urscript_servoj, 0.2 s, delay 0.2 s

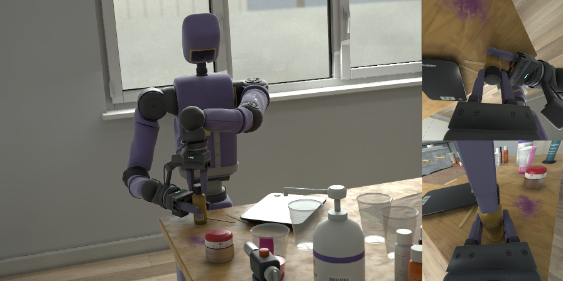R joints 7 19 -8 107 -102 34 -59, 429 -78 44, 74 66 -12, 67 -75 0, 33. L joints 88 -11 -67 51 -114 102 17, 426 -81 99, -1 1 -100, -65 -76 0, 27. Torso joints 247. Camera 1781 -227 504, -97 13 -20, 15 99 -7
servoj([0.1197, 0.3293, -0.1396, 1.8588, -1.7781, 0.5928, -1.0212]) # right
rq_move(129) # right
servoj([1.5358, -0.1989, -1.1709, 0.8932, -1.9980, 1.7859, 0.3015]) # left
rq_move(153) # left
set_torso([0.247])

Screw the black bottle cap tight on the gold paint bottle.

servoj([0.1207, 0.3296, -0.1409, 1.8580, -1.7808, 0.5941, -1.0201]) # right
rq_move(255) # right
servoj([1.5737, -0.1794, -1.2529, 0.9017, -1.9045, 1.7415, -0.5684]) # left
rq_move(254) # left
